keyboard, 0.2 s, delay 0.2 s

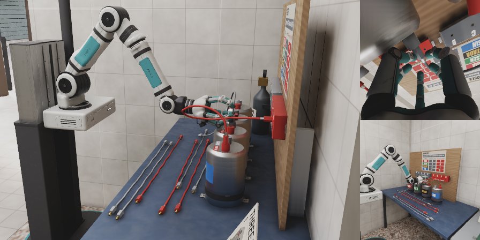R 200 369 1301, 96 6 -29, 8 -99 8, 41, tips 0 -24 144, 29 -9 146, 21 21 145, -18 27 146, -27 -9 146. Base. Camera 635, 0 29 96, 100 0 0

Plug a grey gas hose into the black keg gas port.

> z16 thumb 0 -2 1 middle -1 1 0
